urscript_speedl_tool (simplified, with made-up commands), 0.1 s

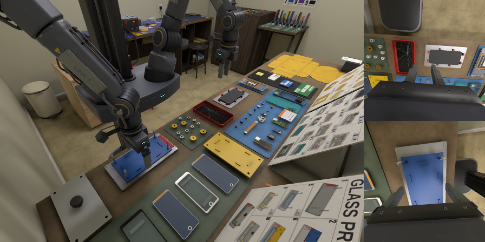R -149 488 382, 0 100 0, -69 0 72, 110. L 201 361 764, 0 100 0, 72 0 69, 35. Base. Camera 533, 1 65 76, 100 -1 0

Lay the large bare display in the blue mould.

right: speedl(in_tool([-0.089, -0.097, -0.128, -0.01, 0.00, 0.80]), a=5)
right: rq_move(63)
left: speedl(in_tool([0.000, 0.000, 0.000, 0.00, 0.00, 0.00]), a=5)
left: rq_move(174)
set_base([0.000, 0.000, 0.00])
